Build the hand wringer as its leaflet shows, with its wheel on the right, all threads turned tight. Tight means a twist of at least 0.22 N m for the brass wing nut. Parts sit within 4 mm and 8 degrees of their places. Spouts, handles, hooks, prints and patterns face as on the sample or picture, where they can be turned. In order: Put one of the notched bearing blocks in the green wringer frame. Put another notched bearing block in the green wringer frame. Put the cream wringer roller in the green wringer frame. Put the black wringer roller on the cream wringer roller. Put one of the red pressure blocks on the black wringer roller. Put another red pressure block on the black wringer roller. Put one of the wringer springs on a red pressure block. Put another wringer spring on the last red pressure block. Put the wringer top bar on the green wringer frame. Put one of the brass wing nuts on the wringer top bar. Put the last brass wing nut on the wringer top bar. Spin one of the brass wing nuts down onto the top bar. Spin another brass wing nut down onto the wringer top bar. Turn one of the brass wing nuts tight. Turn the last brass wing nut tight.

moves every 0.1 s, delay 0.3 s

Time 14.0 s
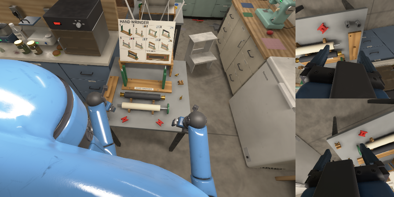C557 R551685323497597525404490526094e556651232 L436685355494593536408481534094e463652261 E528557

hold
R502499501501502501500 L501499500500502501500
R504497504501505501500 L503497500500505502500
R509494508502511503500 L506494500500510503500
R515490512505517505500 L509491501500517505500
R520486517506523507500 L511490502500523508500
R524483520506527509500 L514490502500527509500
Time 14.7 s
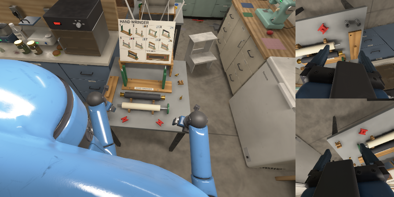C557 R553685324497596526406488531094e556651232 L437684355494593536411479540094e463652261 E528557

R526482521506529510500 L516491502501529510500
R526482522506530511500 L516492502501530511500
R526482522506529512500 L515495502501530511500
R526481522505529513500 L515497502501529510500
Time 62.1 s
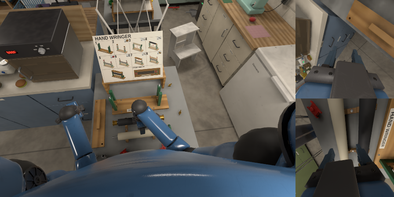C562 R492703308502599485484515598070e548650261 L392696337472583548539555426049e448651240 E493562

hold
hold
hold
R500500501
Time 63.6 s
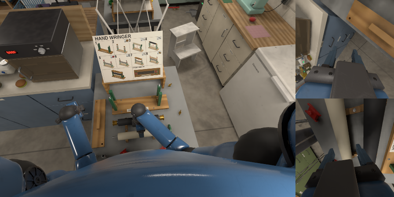C562 R492712306503598482488518598070e548650261 L392696337472583548539555426049e448651240 E493562

R500513497
R500506499
R500501500
hold
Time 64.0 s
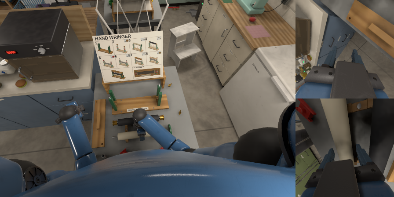C562 R493722303502598482487518598070e549651260 L392696337472583548539555426049e448651240 E493562

hold
R500500500500500500470
hold
hold
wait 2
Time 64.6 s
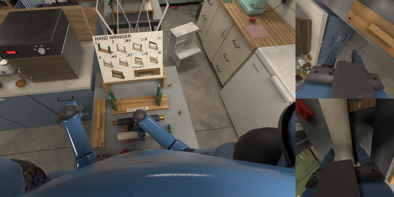C562 R493724303502598482487518598070e549651260 L392696337472583548539555426049e448651240 E493562

hold
hold
hold
R500499500500500500490
hold
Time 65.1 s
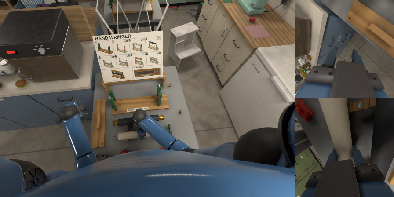C562 R493724303502598482487518598048e549651260 L392696337472583548539555426049e448651240 E493562

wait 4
R500494500
R500486501
R498475506502500500500
R498464513505500500500
R496462527509500501500
R494465539513500502500
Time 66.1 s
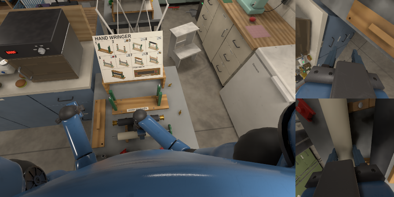C562 R493720303502598483487517598047e549651259 L392696337472584548539555426049e448651240 E493562

R494465544515500502500
R495462543515500501500
R495459541515500502500
R495458539515500502500
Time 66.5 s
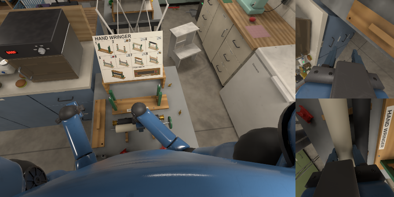C562 R491707315500600496487504599047e548650261 L392696337472583548539555426049e448651240 E493562

R495458539515500502500
R494458539515500501500
R494461542515500502500
R494466545515500502500
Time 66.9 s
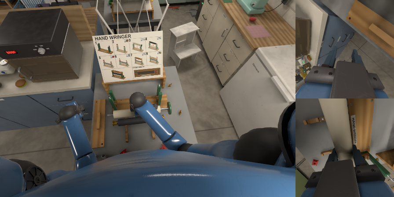C562 R489690333497598518487482597047e544650265 L392696337472584548539555426049e448651240 E493562

R495479543513500501500
R495491537511500501500
R497501523507500501500
R499506508504500501500
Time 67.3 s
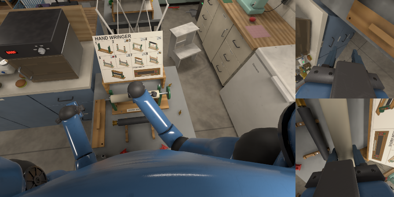C562 R486674352495592540488460591047e539648272 L392696337472583548539555426049e448651240 E493562

R500504500
hold
hold
hold
